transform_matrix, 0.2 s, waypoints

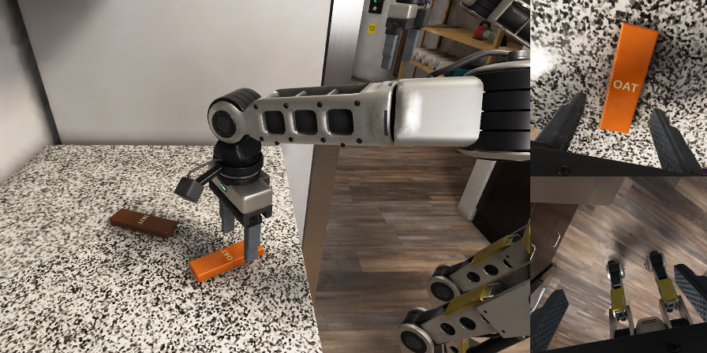R 402 37 241, 0 0 -100, 0 -100 0, 110. L 378 590 44, 0 0 -100, 97 -26 0, 66. Camera 78 877 416, 56 -64 -52, -74 -67 3
right matrix: 1.000 0.000 0.000 0.402 0.000 -1.000 0.001 0.037 0.000 -0.001 -1.000 0.241; gripper: 0.110
left matrix: 0.262 0.965 0.002 0.378 0.965 -0.262 0.001 0.590 0.002 0.001 -1.000 0.044; gripper: 0.066

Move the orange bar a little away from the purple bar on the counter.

left matrix: 0.263 0.965 0.003 0.383 0.965 -0.263 0.002 0.599 0.002 0.002 -1.000 0.031
